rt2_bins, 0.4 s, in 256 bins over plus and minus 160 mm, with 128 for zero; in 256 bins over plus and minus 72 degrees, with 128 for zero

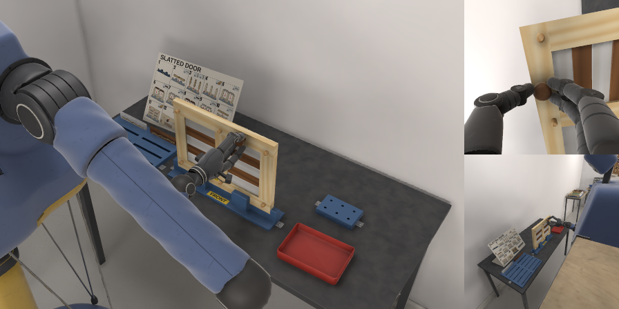R 595 -359 302, 100 -2 -1, 0 23 -97, 23, tips 0 -24 176, 15 19 178, -15 24 178. Base. Camera -453 -1115 1331, 62 46 -64, 60 -80 0

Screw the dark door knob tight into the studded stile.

0 128 128 126 202 127 128 242 128 129 128 128 127 128 128 127 128 128 128 128
